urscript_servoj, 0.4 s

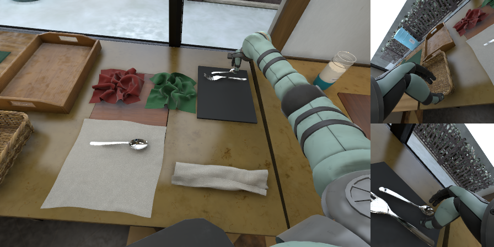R joints 57 49 -21 39 58 -60 36, 673 -523 35, 0 0 -100, 90 -44 0, 42, tips 13 12 104, 18 66 105, 4 67 105. L joints 24 117 -25 136 76 -48 79, 419 349 182, 0 0 -100, -100 -1 0, 34, tips 13 -16 104, 18 -63 105, 3 -62 105. Torso joints 193. Base. Head -23 46. Camera 163 -31 550, 49 -27 -83, -38 -92 7
servoj([0.9982, 0.8502, -0.3607, 0.6788, 1.0049, -1.0478, 0.6224]) # right
rq_move(123) # right
set_thumb([0.013, 0.012, 0.104]) # right
set_index([0.018, 0.066, 0.105]) # right
set_middle([0.004, 0.067, 0.105]) # right
servoj([0.4224, 2.0394, -0.4369, 2.3784, 1.3283, -0.8410, 1.3804]) # left
rq_move(147) # left
set_thumb([0.013, -0.016, 0.104]) # left
set_index([0.018, -0.063, 0.105]) # left
set_middle([0.003, -0.062, 0.105]) # left
set_torso([0.193])
set_base([0.000, 0.000, 0.0000])
set_head([-0.3987, 0.7995])

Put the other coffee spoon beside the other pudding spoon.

servoj([0.9981, 0.8522, -0.3592, 0.6847, 1.0070, -1.0539, 0.6260]) # right
rq_move(148) # left
set_thumb([0.013, -0.017, 0.104]) # left
set_index([0.018, -0.062, 0.105]) # left
set_base([0.000, 0.000, 0.0005])
set_head([-0.3973, 0.7999])
